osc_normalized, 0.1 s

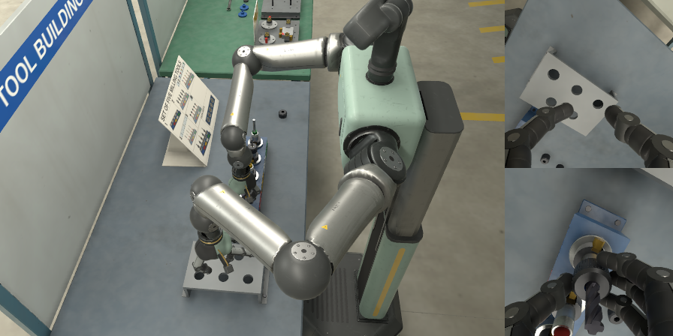R 424 15 145, 0 1 -100, 89 46 0, 33, tips 0 -23 145, 23 17 145, 0 28 147, -23 15 145. L 452 351 315, 1 0 -100, 85 52 1, 32, tips 0 26 145, 23 -103 129, 0 -24 146, -23 -102 129. Base. Camera 259 891 1346, 9 -65 -75, -99 -9 -5

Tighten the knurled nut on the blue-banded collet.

[0.000, 0.000, 0.000, 0.004, -0.002, 0.132, 0.46, 0.000, 0.000, 0.000, 0.000, 0.000, 0.000, 0.000, 0.000, 0.000, 0.000, 0.007, 0.000, 0.000, 0.000, 0.000, 0.000, 0.000, 0.000, 0.49, 0.000, 0.000, 0.000, 0.000, 0.000, 0.000, 0.000, 0.000, 0.000, 0.000, 0.000, 0.000, 0.000, 0.000, 0.000]
